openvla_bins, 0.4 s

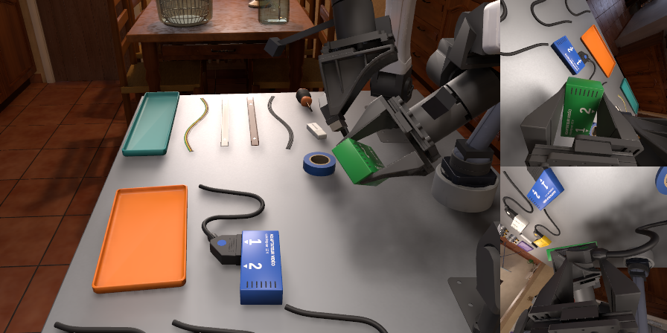R 128 -87 674, 15 99 3, 37 -9 93, 46. L 139 -8 593, -78 55 30, -46 -82 33, 55. Camera 459, -1 -86 -51

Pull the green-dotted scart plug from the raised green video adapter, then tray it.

119 126 131 131 126 137 122 133 138 122 108 138 117 152
